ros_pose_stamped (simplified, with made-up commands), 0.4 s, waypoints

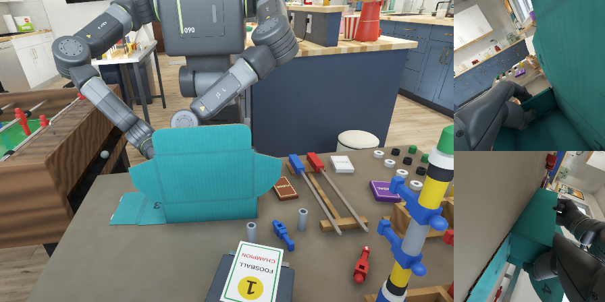R 557 -16 53, 94 9 -32, -9 100 2, 7, tips 15 38 124, 24 72 126, 5 50 121, -10 41 64, -21 40 58. L 511 178 45, 21 30 -93, 6 -95 -29, 5, tips 17 -41 122, 24 -62 126, 6 -61 125, -10 -44 55, -22 -42 51. Base. Camera 1056 201 450, -87 -12 -48, -11 99 -5
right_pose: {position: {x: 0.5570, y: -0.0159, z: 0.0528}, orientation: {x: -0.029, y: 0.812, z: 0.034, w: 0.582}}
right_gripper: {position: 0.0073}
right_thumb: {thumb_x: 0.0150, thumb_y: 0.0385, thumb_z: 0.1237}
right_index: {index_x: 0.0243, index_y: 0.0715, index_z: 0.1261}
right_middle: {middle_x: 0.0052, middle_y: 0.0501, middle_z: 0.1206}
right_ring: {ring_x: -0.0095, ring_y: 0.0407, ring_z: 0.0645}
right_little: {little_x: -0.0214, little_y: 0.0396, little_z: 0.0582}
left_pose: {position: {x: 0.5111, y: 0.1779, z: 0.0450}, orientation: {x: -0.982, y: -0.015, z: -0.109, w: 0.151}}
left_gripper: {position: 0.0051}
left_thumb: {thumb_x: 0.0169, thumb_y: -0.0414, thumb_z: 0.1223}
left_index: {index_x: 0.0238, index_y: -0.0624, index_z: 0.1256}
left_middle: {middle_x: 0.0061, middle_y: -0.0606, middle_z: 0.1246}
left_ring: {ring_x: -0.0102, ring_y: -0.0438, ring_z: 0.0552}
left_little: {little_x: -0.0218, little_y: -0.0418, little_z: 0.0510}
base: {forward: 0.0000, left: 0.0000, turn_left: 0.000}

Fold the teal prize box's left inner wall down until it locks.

right_pose: {position: {x: 0.5627, y: -0.0217, z: 0.0402}, orientation: {x: -0.029, y: 0.816, z: 0.022, w: 0.577}}
right_gripper: {position: 0.0084}
right_thumb: {thumb_x: 0.0152, thumb_y: 0.0384, thumb_z: 0.1238}
right_index: {index_x: 0.0238, index_y: 0.0654, index_z: 0.1251}
right_middle: {middle_x: 0.0062, middle_y: 0.0565, middle_z: 0.1246}
right_ring: {ring_x: -0.0095, ring_y: 0.0407, ring_z: 0.0640}
right_little: {little_x: -0.0213, little_y: 0.0396, little_z: 0.0584}
left_pose: {position: {x: 0.5108, y: 0.1772, z: 0.0419}, orientation: {x: -0.983, y: -0.014, z: -0.113, w: 0.146}}
left_gripper: {position: 0.0000}
left_thumb: {thumb_x: 0.0157, thumb_y: -0.0460, thumb_z: 0.1209}
left_index: {index_x: 0.0227, index_y: -0.0553, index_z: 0.1235}
left_middle: {middle_x: 0.0061, middle_y: -0.0558, middle_z: 0.1230}
left_ring: {ring_x: -0.0102, ring_y: -0.0435, ring_z: 0.0556}
left_little: {little_x: -0.0211, little_y: -0.0410, little_z: 0.0514}
base: {forward: 0.0001, left: -0.0001, turn_left: 0.000}
